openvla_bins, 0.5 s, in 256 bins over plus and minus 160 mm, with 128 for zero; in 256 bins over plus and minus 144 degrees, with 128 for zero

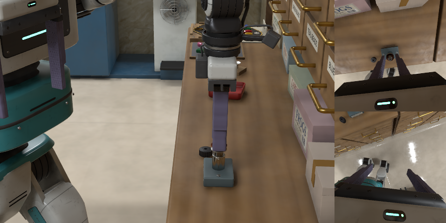R -223 -28 912, 1 92 40, -49 35 -79, 128. L 96 49 1030, 1 92 40, -6 40 -91, 38. Camera 1400, -1 -92 -40

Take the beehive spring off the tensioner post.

128 128 128 128 128 128 255 128 127 128 128 128 128 0
